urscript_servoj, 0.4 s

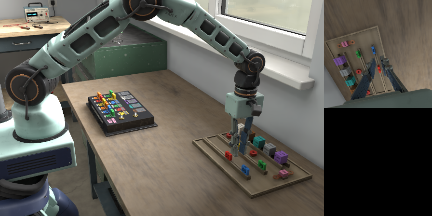R joints 29 48 18 80 -17 54 -97, 584 -183 99, -1 0 -100, -100 1 1, 21. Torso joints 369. Base. Camera -14 -897 645, 38 83 -41, 91 -42 0
servoj([0.5089, 0.8424, 0.3058, 1.4029, -0.2886, 0.9474, -1.6939])
rq_move(217)
set_torso([0.369])
set_base([0.000, 0.000, 0.0000])

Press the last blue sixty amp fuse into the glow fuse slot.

servoj([0.5320, 0.9116, 0.2944, 1.3287, -0.2998, 0.9455, -1.7345])
